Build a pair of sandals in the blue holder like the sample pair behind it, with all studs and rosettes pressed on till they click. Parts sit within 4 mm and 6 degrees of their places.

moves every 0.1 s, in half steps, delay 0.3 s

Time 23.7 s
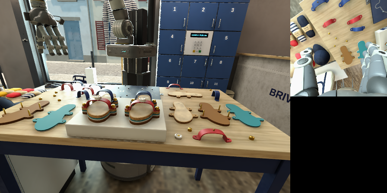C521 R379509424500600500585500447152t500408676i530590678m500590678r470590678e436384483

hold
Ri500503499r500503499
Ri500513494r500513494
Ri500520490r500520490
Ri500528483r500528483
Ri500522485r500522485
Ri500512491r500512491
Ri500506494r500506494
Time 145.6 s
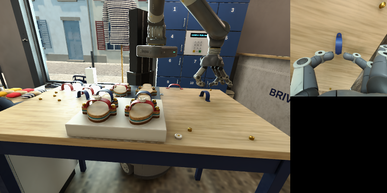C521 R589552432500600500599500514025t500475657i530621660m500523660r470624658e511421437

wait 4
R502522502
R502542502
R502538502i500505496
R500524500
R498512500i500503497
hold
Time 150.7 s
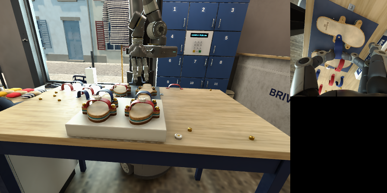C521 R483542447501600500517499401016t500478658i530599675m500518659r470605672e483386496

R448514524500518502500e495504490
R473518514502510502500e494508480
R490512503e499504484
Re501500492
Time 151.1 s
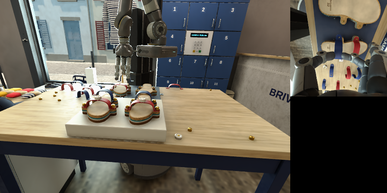C521 R467543455501600500495500400016t500478658i530599675m500518659r470605672e483386497

hold
hold
hold
R500500500
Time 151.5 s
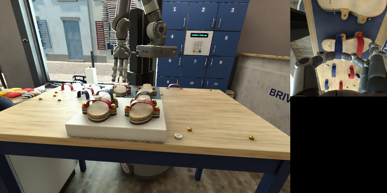C521 R465545455500600501494501400016t500478658i530599675m500518659r470605672e482387495

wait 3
R499506486e499504484
R496512474e498510470
R496514478e498510472
R497514492e498508478
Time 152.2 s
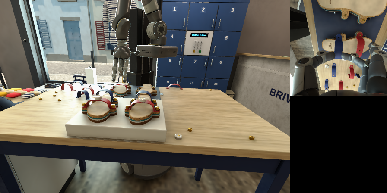C521 R465545455500600501494501400016t500478658i530599675m500518659r470605672e482387493

R500512500e501504484
R500510500e501504488
R500510500e499504490
R500508500
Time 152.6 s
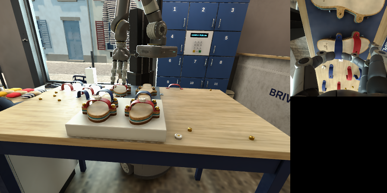C521 R465548451500600501494501400016t500478658i530599675m500518659r470605672e481390488

hold
R500502500
hold
hold
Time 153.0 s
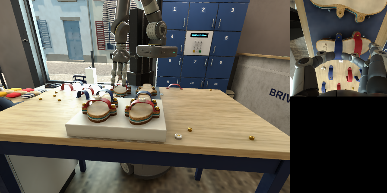C521 R465550451500600501494501400016t500478658i530599675m500518659r470605672e481390486

Rt500503499m500497499r500501499
Rt500500499m500499500r500501500
Rt500498500m500502500
Rt500497500m500503500r500502499
Rt500496500m500504500
Rt500497500i500510494m500504500r500507495
Ri500514491r500511492
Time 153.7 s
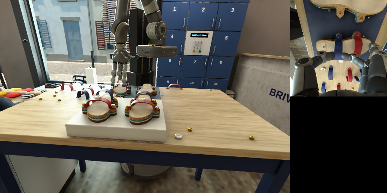C521 R465550451500600501494501400018t500477657i530599675m500518659r470605672e481391486

Ri500515491
Ri500514490r500511491
Ri500512490r500509492
Ri500509492m500500501r500507494
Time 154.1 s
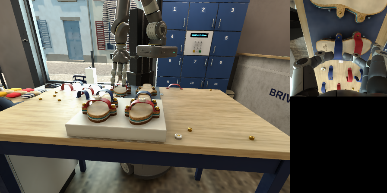C521 R465550451500600501494501400025t500474657i530609669m500523659r470613667e481391486

Ri500506495r500505496
hold
R502490500t500505501m500495500
R504476500e523484512
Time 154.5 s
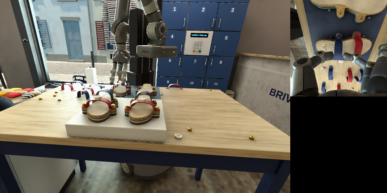C521 R465550451500600501494501400026t500474657i530622659m500523660r470623658e481391486

R521470492498500500500t500505500e535480509
R546476478t500504498i500499501m500493497r500498501e538484503
R569486464t500501500i500500499m500499500r500499500
R587494457498500500500t500502498i500499501m500494497r500499501
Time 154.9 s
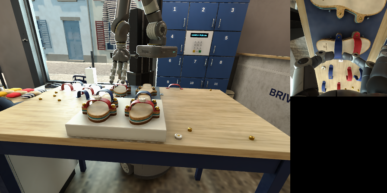C521 R466547451500600500494500400018t500477658i530624657m500519660r470625657e486388488

R597502454t500500501i500501499m500503501r500502498
R597506452496500498500i500504496r500501499
R594508448496498498500i500503497
R592510447496498500500r500504496
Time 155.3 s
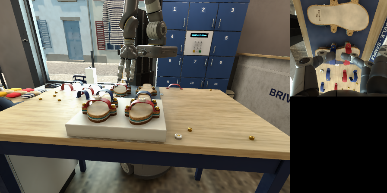C521 R482544443499600499494499400011t500480657i530622660m500515658r470624657e495386484

R590510443496500500500i500503497r500505496
R583510439496500498500
R575510432496500498500
R571510428496500498500r500501499
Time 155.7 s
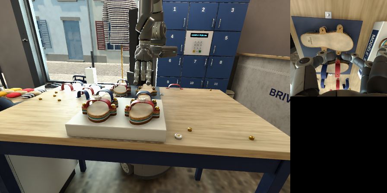C521 R503546431499600497494497400015t500479658i530622659m500518660r470621660e506388474

R564510425496500498500
R558510421494500498500
R551510414e521530456
R547510410496498500500e516534455
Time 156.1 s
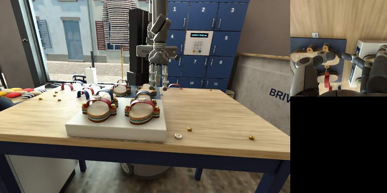C521 R520549416500600494494494400016t500479658i530622659m500518660r470625657e514393464

R541510404494500500500
R534508403
R528508401496500500500
R522510398494498500500
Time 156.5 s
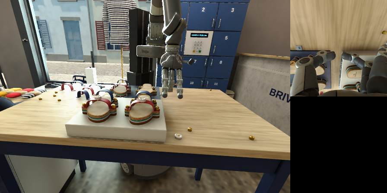C521 R531551396499600492494492401016t500479658i530622659m500518660r470625657e518401454

R520512394
R520512394496500498500
R518514402494500498500
R515518413
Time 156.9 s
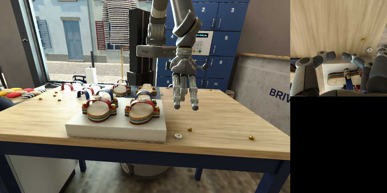C521 R537553373499599489494489401016t500479658i530622659m500518660r470625657e521412443

R511522437
R505526465
R501522488496500500500
hold
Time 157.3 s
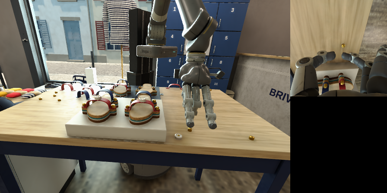C521 R541557353500599487494487401016t500479658i530622659m500519660r470625657e523425434

hold
hold
hold
hold
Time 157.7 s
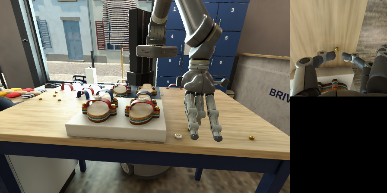C521 R542560350499599486494486401016t500479658i530622659m500519660r470625657e524428432

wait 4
R500514500
R498530498
R498536498
R500530500
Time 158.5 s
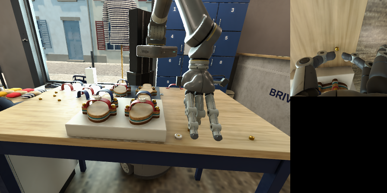C521 R542561350500599486494486401016t500479658i530622659m500519660r470625657e524428432

R500520500500500500500
R500512500
R500506500
hold
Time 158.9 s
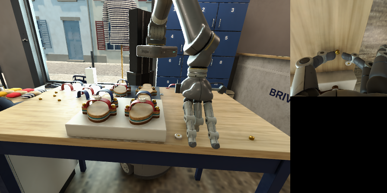C521 R541568350499599486494486401016t500479658i530622659m500519660r470625657e525433430

hold
Rt500505500i500502498m500496501
hold
Rt500505500m500495500
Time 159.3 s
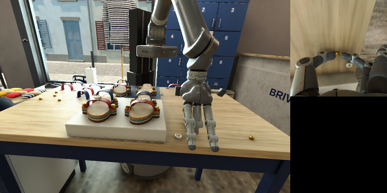C521 R541569350499599486494486401016t500479658i530622659m500519660r470625657e525433430

Rt500504500i500503497m500494500
Rt500504500m500494500
Rt500500499m500498499
Rt500502497i500501499m500494496r500497503
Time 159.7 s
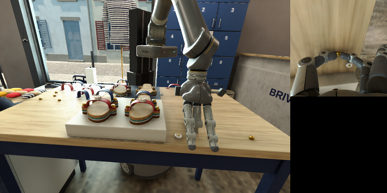C521 R541569350499599486494486401007t500484658i530621660m500514661r470625657e525433430

Rt500504495i500497502m500491493r500493506
Rt500505496i500493505r500493506
Rt500507496i500493505m500490494r500492506
Rt500507497i500496503m500490495r500492506
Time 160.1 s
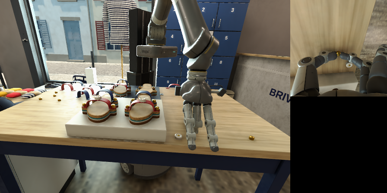C521 R541569350499599486494486401007t500483658i530619662m500513660r470622659e525433430

Ri500499500r500492506
Ri500501499r500492505
Ri500501499r500492505
R500492500r500493504e492496501
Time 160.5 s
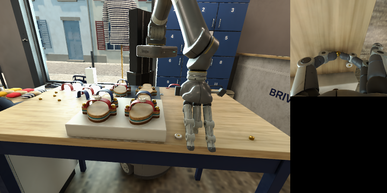C521 R541569350499599486494486401006t500483658i530607671m500513660r470613667e525433430

R500482500r500492504
R498460500
R498442504r500494503
R493428509r500494503
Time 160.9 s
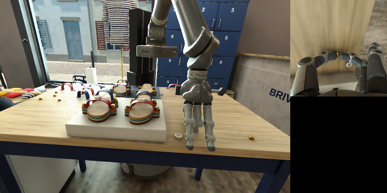C521 R541567350499599486494486401006t500484658i530603673m500513661r470603672e524432430

R487424515
R481428520
R476436526
R469444535
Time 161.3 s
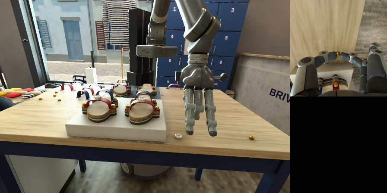C521 R540552351500599486494486401006t500484658i530603673m500513661r470596676e522421436

R463450541
R458460548
R456472550
R450482556
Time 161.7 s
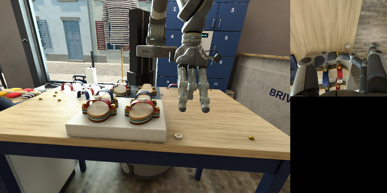C521 R533539359499599485494485401006t500484658i530603673m500513661r470595676e518410445

R445488563
R439492569e465466545
R434496576e464468547
R430500578e468470547
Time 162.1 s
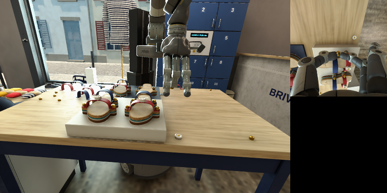C521 R522534371499599486494486401006t500484658i530603673m500513661r470595676e512400455

R432502578
R432500578
R430500580
R430500580
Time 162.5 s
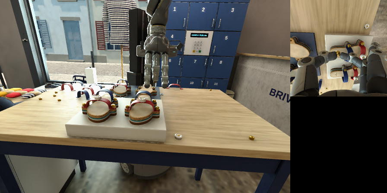C521 R507534388500599485494485401006t500484658i530603673m500513661r470595676e505393466

R432500578
R432500578
R432502578
R430502578
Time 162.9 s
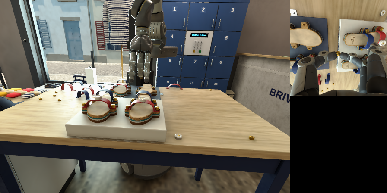C521 R491534406500599485494485401006t500484658i530603673m500513661r470595676e499388477

R430500578
R432500578
R432504580
R432508578e484496529
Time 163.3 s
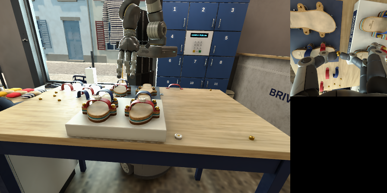C521 R476534423500599485494485401006t500484658i530603673m500513661r470595676e494385487

R436514573e487500515
R441522567e482506503
R448530558e473510494
R459540543e467516485
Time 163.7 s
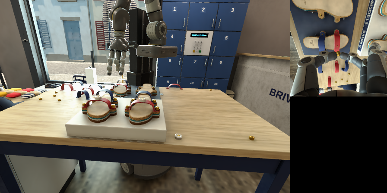C521 R461536441500599485494485401006t500484658i530603673m500513661r470595676e490384494

R472546530e464522477
R485544517e466522475
R493538509e470520478
R498522502
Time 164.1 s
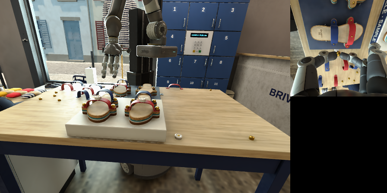C521 R452545451500599486494486401006t500484658i530603673m500513661r470595676e483388492

R500508500
R502500500
hold
hold
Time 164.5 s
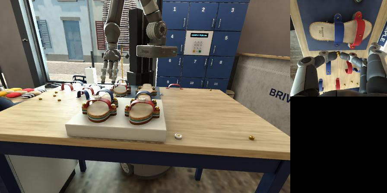C521 R450550452499599486494486401006t500484658i530603673m500513661r470595676e478391489

hold
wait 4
R512516501
R524532500500502500500
R520532498
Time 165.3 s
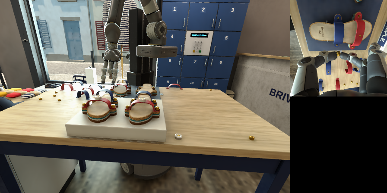C521 R451550452499599486494486401006t500484658i530603673m500513661r470595676e478391489

R510524499
R502516502
R500512502
hold
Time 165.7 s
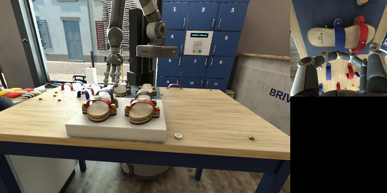C521 R454557452499599486493486401006t500484658i530603673m500513661r470595676e474394486

hold
hold
R500500500t500505498i500504498m500492496
Rt500502499i500501499m500497498
